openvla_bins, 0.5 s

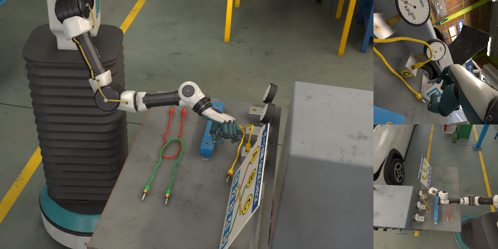R 139 70 1780, 14 99 3, 90 -12 -41, 15, tips 17 26 106, 17 68 108, 6 43 74, -10 40 66, -21 39 59. Base. Camera 1214, 3 -80 -60

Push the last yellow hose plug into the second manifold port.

136 181 121 116 85 179 40 128 128 128 128 128 128 128 128 128 128 128 128 128 128 128 128 128 128
